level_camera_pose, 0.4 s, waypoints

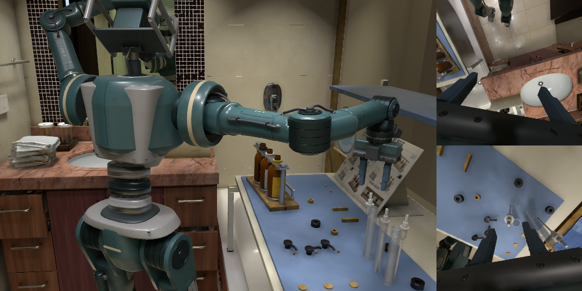R 425 378 932, -1 100 -1, 76 0 -65, 47. L -308 48 1436, 0 100 0, -90 0 43, 110. Base. Camera 1462, 0 28 96, 100 0 0
R606595483499600499576500435047 L423512609500600500410500543110 B500500500

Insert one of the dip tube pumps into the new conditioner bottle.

R606606483500600498576499435027
